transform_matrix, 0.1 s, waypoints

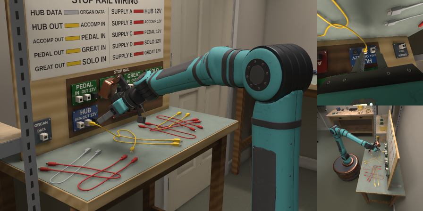R 747 -218 963, 77 19 -61, -25 97 0, 31. Base. Camera -80 788 1374, 49 -83 -27, -86 -51 1
matrix: -0.591 -0.248 0.767 0.747 -0.155 0.969 0.194 -0.218 -0.792 -0.005 -0.611 0.963; gripper: 0.031
base: 0.000 0.000 0.000

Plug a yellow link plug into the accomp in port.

matrix: -0.502 -0.578 0.644 0.718 -0.356 0.816 0.455 -0.218 -0.788 -0.001 -0.616 0.963
